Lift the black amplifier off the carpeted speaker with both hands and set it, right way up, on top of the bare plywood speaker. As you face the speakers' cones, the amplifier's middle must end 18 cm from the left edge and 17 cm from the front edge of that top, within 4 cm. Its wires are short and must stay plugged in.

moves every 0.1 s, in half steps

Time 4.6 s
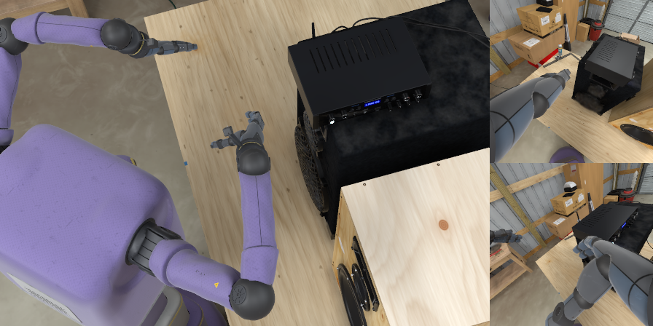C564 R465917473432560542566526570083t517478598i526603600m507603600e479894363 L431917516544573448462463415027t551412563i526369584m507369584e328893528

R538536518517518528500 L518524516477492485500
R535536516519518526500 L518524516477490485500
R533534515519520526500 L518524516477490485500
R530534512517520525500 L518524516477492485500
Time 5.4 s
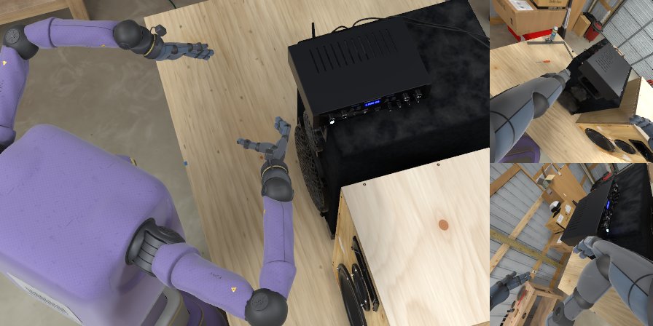C564 R480932481433515572572536559083t517478598i526603600m507603600e485910361 L441928524566539435462444427027t551412563i526369584m507369584e328910536

R519532508518522524500 L517524514477492485500
R516532508518522524500 L516524515477490485500
R514530507518522524500 L516526515477490485500
R511528509518524524500 L517528514478490483500e508538505
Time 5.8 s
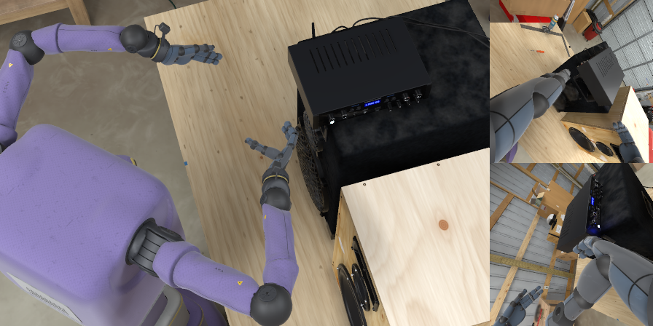C564 R484938483445492583573543553083t517478598i526603600m507603600e487911364 L446933527573519435459436435027t551412563i526369584m507369584e329919538

R509528508518524524500e520520528 L517526511478490483500
R508528510515524524500e523540523 L517526511477490485500
R506526509515524524500e523554520 L517526511478490486500
R503526509515524524500 L515526510479490484500
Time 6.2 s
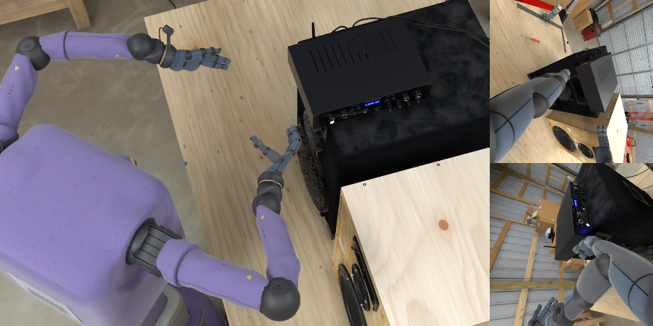C564 R487944486464473589574551545083t517478598i526603600m507603600e492918368 L451939530579500439456431443027t551412563i526369584m507369584e331927539

R501526510512524525500 L515526510478490483500
R500524512511524527500 L516524508478488483500
R500524514510526528500 L514524507478488483500
R496524517509526527500 L513524506478490483500
